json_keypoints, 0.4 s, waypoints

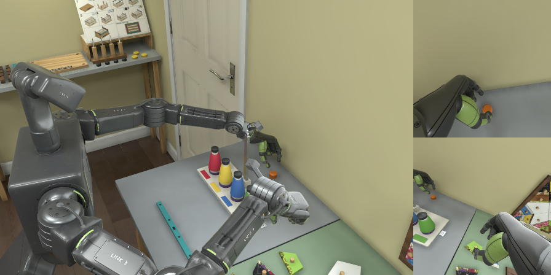R 595 -237 193, -4 31 -95, 99 13 0, 23, tips 15 20 124, 15 73 125, 7 43 74, -10 40 66, -22 39 59. L 749 154 67, 17 -44 -88, -92 -39 1, 26, tips 15 -18 124, 15 -75 125, 7 -44 74, -10 -40 66, -21 -39 60. Base. Camera 196 -945 978, 22 81 -55, 96 -28 -3
{"right": {"points": [599.4, -273.7, 307.7, 573.6, -240.0, 193.4, 616.4, -234.2, 193.6], "thumb": [14.9, 19.9, 124.2], "index": [15.1, 73.1, 124.9], "middle": [6.6, 43.3, 73.9], "ring": [-9.9, 40.0, 65.8], "little": [-21.6, 38.8, 59.3]}, "left": {"points": [728.2, 206.5, 172.5, 727.5, 144.6, 67.1, 770.3, 162.5, 66.5], "thumb": [15.3, -18.1, 124.0], "index": [15.2, -75.2, 125.0], "middle": [6.6, -43.8, 74.2], "ring": [-10.0, -40.2, 66.1], "little": [-21.5, -38.9, 59.6]}, "base": [0.0, 0.0, 0.000]}

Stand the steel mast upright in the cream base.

{"right": {"points": [598.8, -272.9, 308.3, 572.7, -239.3, 193.9, 616.1, -233.4, 194.2], "thumb": [15.5, 19.8, 124.2], "middle": [6.6, 43.3, 73.6], "ring": [-9.9, 39.9, 65.8], "little": [-20.9, 39.5, 59.9]}, "left": {"points": [726.1, 199.8, 116.5, 726.4, 140.0, 9.9, 768.5, 158.1, 9.8], "thumb": [15.4, -17.6, 123.9], "index": [15.1, -75.8, 124.6], "middle": [6.6, -43.6, 73.8], "ring": [-10.0, -39.7, 65.8], "little": [-21.2, -38.9, 59.7]}, "base": [0.1, 0.1, 0.000]}
